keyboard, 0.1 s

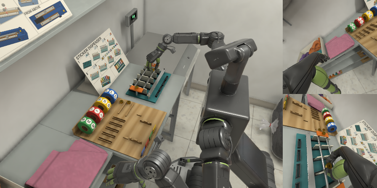R 80 908 1227, 0 100 1, -90 0 -45, 16, tips 16 30 124, 24 58 125, 6 62 126, -11 43 56, -22 42 51. L -48 772 378, 1 100 0, 95 -1 -31, 96, tips 15 12 123, 21 -106 124, 4 -106 125, -13 -107 122, -28 -104 102. Base. Camera 1792, 0 68 73, 100 0 0

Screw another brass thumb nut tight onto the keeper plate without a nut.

R> d1 r2 w23 q5 x15
